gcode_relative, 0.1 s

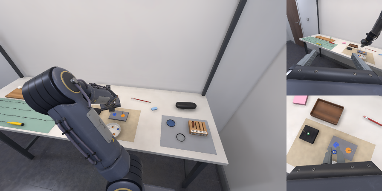R 275 -598 910, 22 -43 -87, -89 -46 0, 13. L 383 32 1104, 47 -87 -13, -88 -47 -1, 110. Camera -15 -84 1509, 12 -74 -66, -99 -16 0

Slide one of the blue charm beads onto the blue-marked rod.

T1 G91 G1 X1.0 Y-6.8 Z-6.2 A-0.3 B-0.2 C0.1 S7.6
